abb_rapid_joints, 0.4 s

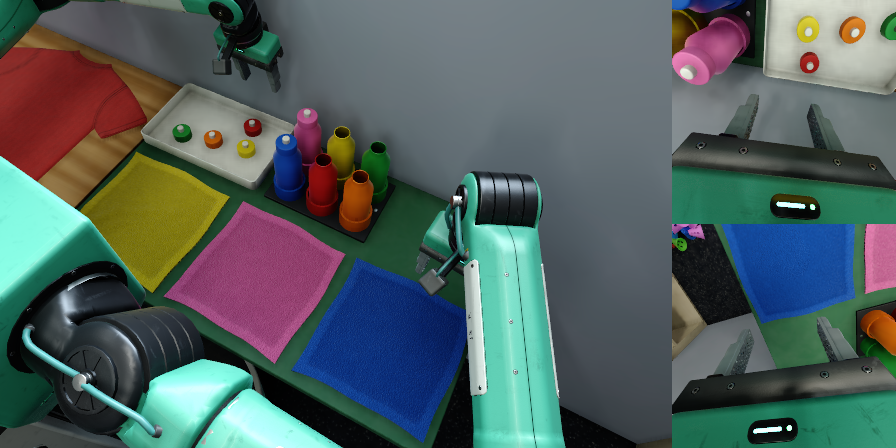R joints 122 90 -111 121 -84 99 -149, 418 -475 211, 1 2 -100, 0 100 2, 77. L joints 90 22 -83 98 79 -95 81, 604 29 193, 21 2 -98, -10 99 0, 60. Torso joints 593. Base. Camera 76 -476 841, 44 26 -86, 56 -83 4
T_ROB_R: MoveAbsJ [122.3,89.6,-111.2,120.6,-83.6,98.5,-148.7], vmax, fine, tool0;
T_ROB_R: g_MoveTo 77.5;
T_ROB_L: MoveAbsJ [89.6,21.6,-82.8,97.7,78.6,-94.9,80.8], vmax, fine, tool0;
T_ROB_L: g_MoveTo 59.7;
Set_torso [592.9];
Set_base [0.0,0.0,0.0];

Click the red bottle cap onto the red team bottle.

T_ROB_R: MoveAbsJ [122.5,89.6,-111.3,120.5,-83.6,98.6,-148.7], vmax, fine, tool0;
T_ROB_L: MoveAbsJ [83.6,26.9,-85.4,100.1,72.9,-90.1,78.6], vmax, fine, tool0;
Set_base [-0.1,0.0,0.0];
